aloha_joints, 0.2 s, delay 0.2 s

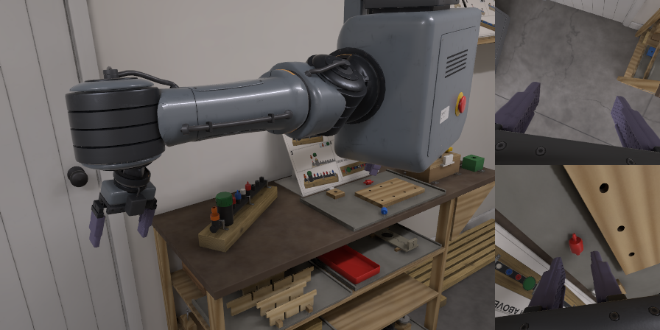R joints 53 88 -97 75 -36 26 34, 328 -637 70, 22 26 -94, -77 64 0, 35. L joints 124 82 -129 127 -75 -19 -58, 406 433 269, 31 16 -94, -15 -97 -21, 94. Torso joints 754. Base. Camera -290 824 692, 61 -71 -36, -77 -64 -5
[2.157, 1.427, -2.260, 2.216, -1.315, -0.331, -1.009, 1.00, 0.926, 1.530, -1.687, 1.305, -0.626, 0.453, 0.591, 0.38, 0.754, 0.000, 0.000, 0.000]

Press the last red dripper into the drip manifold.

[2.157, 1.427, -2.260, 2.216, -1.315, -0.331, -1.009, 1.00, 0.921, 1.526, -1.690, 1.298, -0.616, 0.461, 0.603, 0.38, 0.754, 0.000, 0.000, 0.000]
